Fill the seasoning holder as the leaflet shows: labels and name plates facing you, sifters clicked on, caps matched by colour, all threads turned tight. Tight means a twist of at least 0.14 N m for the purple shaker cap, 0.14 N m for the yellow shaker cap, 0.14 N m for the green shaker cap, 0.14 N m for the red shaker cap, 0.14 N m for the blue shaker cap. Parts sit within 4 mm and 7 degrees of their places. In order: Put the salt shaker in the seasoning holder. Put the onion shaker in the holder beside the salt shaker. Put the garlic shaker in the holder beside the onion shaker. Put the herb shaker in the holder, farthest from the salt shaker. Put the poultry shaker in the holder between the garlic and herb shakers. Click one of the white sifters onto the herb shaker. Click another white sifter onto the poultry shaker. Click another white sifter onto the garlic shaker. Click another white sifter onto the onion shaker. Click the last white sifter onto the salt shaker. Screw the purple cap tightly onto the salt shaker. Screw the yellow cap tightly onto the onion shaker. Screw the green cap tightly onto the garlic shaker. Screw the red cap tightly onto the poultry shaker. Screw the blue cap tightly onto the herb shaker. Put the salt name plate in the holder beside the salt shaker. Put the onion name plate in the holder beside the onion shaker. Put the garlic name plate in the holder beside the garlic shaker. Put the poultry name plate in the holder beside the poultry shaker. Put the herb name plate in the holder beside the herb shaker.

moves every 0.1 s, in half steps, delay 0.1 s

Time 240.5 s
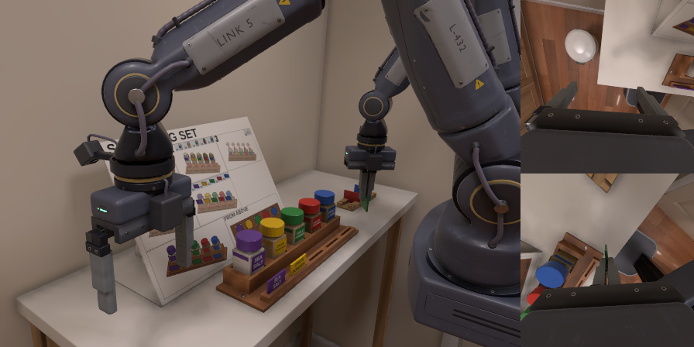C517 R568587481500600501600500500003e605460468 L472571359500600500553500585110e536469374

R437504409499546502500
R436504415497544501500
R431504415497542501500
R430502416499538502500
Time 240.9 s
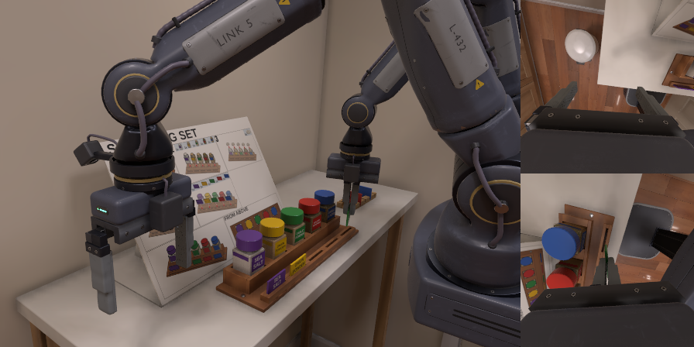C517 R554588461500600500594500466003e599465449 L472571358500600500553500585110e536469374

R430502416500534500500
R434506421500528500500e477546433
R446518436499520502500e474546448
R465528455499510502500
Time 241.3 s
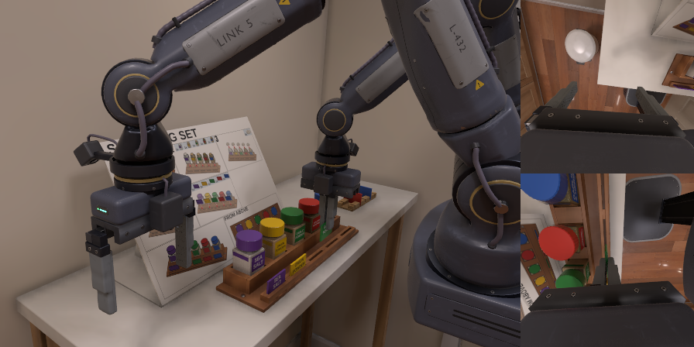C517 R539589443501600501584500445003e594474432 L472571358500600500553500585110e536469374

R483526479499504502500
R496518495
R502508501
R503504502
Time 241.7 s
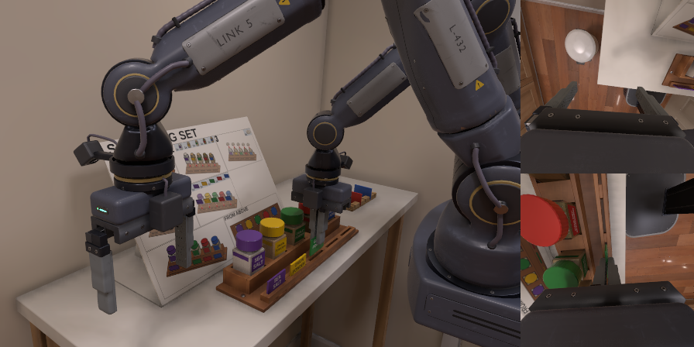C517 R535595439500600500582500442003e590480428 L472571359500600500553500585110e536469374

hold
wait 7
R503500499
R502502501
R502506501
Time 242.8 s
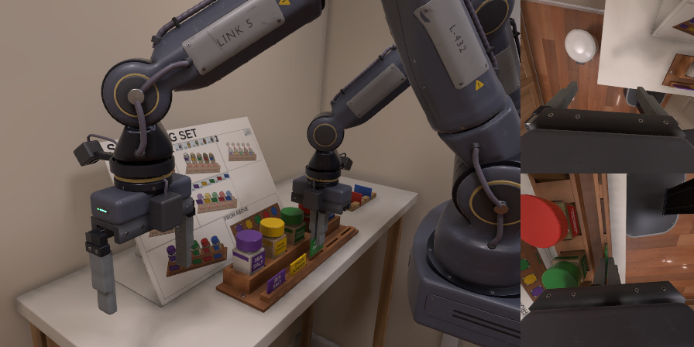C517 R535595439500600500582500442003e589480428 L472571359500600500553500585110e536469374

R502508501
R502510501
R503510499
R503510499
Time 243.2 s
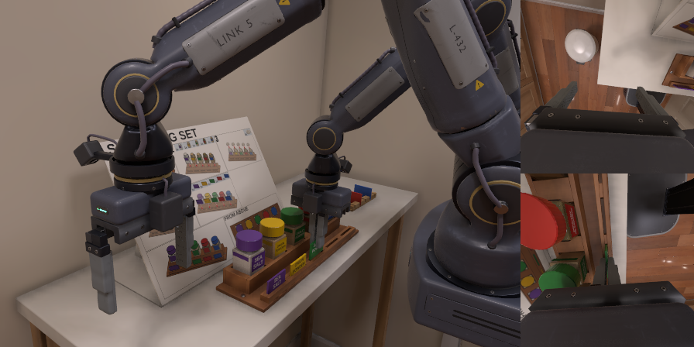C517 R535597439500600500582500442003e588482428 L472571359500600500553500585110e536469374

R503510499
R502510501
R503510502
R503508502
